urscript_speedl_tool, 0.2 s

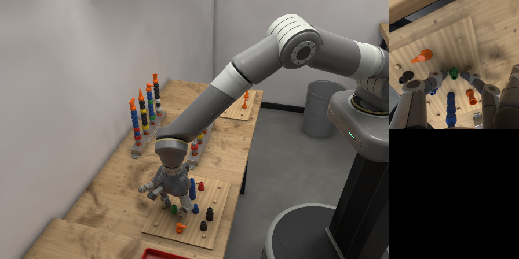R -85 812 674, -4 100 3, -75 -5 66, 30, tips 0 -28 176, 30 125 157, 0 26 178, -30 125 157. Base. Camera 840, -1 60 80, 100 2 0

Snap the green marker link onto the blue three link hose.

speedl(in_tool([0.000, 0.000, 0.000, 0.00, 0.00, 0.00]), a=5)
rq_move(223)
set_thumb([0.000, 0.035, 0.000])
set_index([0.000, 0.000, 0.000])
set_middle([0.000, -0.033, 0.000])
set_ring([0.000, 0.000, 0.000])
set_base([0.000, 0.000, 0.00])
